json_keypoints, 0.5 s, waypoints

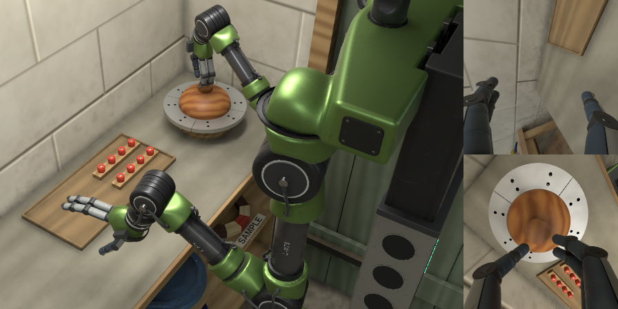R 619 -340 183, 0 0 -100, -83 56 0, 36, tips 0 -27 146, 12 26 147, -12 26 147. L 510 306 180, 87 18 -46, -45 -9 -89, 126, tips 0 75 145, 12 -74 147, -12 -74 147. Base. Camera -177 935 1180, 35 -67 -65, -86 -50 4
{"right": {"points": [618.7, -339.5, 303.0, 642.2, -355.3, 183.1, 595.7, -324.0, 182.9], "thumb": [0.0, -27.0, 145.6], "index": [11.5, 26.2, 146.7], "middle": [-11.5, 26.1, 146.6]}, "left": {"points": [405.5, 284.2, 235.0, 476.9, 299.1, 115.0, 542.8, 312.2, 244.7], "thumb": [0.0, 75.2, 145.4], "index": [11.5, -74.1, 146.5], "middle": [-11.5, -74.1, 146.5]}, "base": [0.0, 0.0, 0.000]}

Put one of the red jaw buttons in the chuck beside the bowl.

{"right": {"points": [639.6, -224.3, 265.1, 654.5, -234.6, 145.1, 624.9, -214.3, 145.0], "thumb": [0.0, -20.2, 144.8], "index": [11.5, 20.5, 146.2], "middle": [-11.5, 20.4, 146.2]}, "left": {"points": [405.6, 284.7, 234.9, 476.9, 299.4, 114.8, 542.9, 312.7, 244.4]}}
